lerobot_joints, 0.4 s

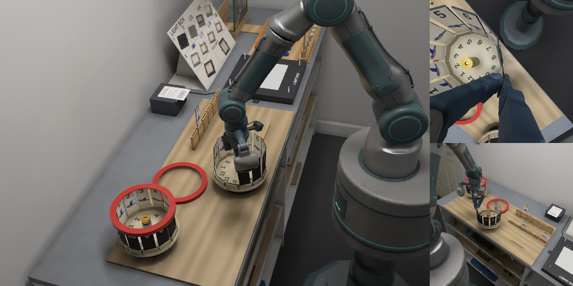R joints 2 27 121 -5 37 -10, 461 -25 155, -9 -5 -99, -22 98 -3, 2. Torso joints 260. Base. Camera 455 1032 1175, 6 -75 -65, -100 -2 -7
{"j1.pos": 1.7, "j2.pos": 26.8, "j3.pos": 121.2, "j4.pos": -4.7, "j5.pos": 37.2, "j6.pos": -10.4, "grip.pos": 2, "t1.pos": 259.9, "forward.pos": 0.0, "left.pos": 0.0, "turn_left.pos": 0.0}

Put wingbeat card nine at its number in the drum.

{"j1.pos": 2.1, "j2.pos": 27.1, "j3.pos": 121.5, "j4.pos": -4.0, "j5.pos": 36.5, "j6.pos": -11.2, "grip.pos": 0, "t1.pos": 259.9, "forward.pos": 0.0, "left.pos": -0.1, "turn_left.pos": 0.0}
